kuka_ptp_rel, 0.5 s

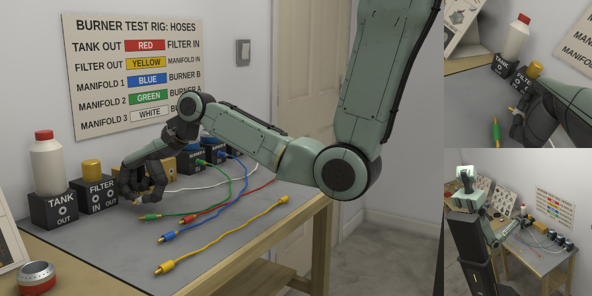R joints 30 5 106 14 -74 -6, 570 -192 22, 7 14 -99, 94 -34 2, 0, tips 22 41 126, 25 68 129, 8 53 86, -13 48 76. Torso joints 747. Base. Camera 304 675 383, 8 -96 -25, -100 -8 -2

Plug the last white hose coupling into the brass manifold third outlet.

PTP_REL {A1 -2.67, A2 -3.89, A3 8.97, A4 -20.84, A5 -1.75, A6 29.89}
GRIP(0.0)
SET_thumb({thumb_x 0.1, thumb_y 2.8, thumb_z -0.4})
SET_index({index_x 0.0, index_y -3.2, index_z -1.1})
SET_middle({middle_x 0.1, middle_y 0.2, middle_z -6.5})
SET_ring({ring_x 0.0, ring_y 0.6, ring_z -4.6})
